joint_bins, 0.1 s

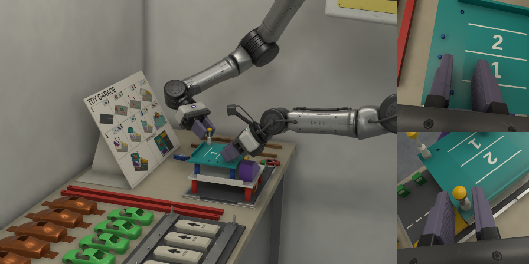R joints -13 37 6 75 97 -92 -116, 282 -408 149, -1 86 -50, 100 1 0, 23. L joints 13 -8 -68 70 -1 -34 14, 334 -254 135, 39 -66 -64, -86 -51 0, 24. Torso joints 662. Base. Camera 1451 893 724, -62 -72 -31, -76 65 2

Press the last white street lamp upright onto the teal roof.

126 129 129 132 129 128 130 63 128 129 129 132 128 124 128 65 128 128 128 128
